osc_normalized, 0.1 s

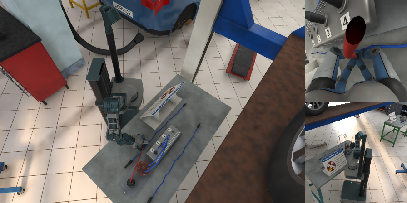R 231 -394 27, 55 21 -81, -83 21 -52, 11, tips 0 -20 156, 19 0 156, 0 10 153, -11 0 154. Base. Camera 264 -809 1363, 1 52 -86, 100 6 4

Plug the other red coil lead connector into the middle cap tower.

[-0.015, 0.000, 0.064, -0.013, 0.004, 0.001, 1.00, 0.000, 0.000, 0.000, 0.000, 0.000, 0.000, 0.000, 0.000, 0.000, 0.000, 0.000, 0.000, 0.000, 0.000, 0.000]
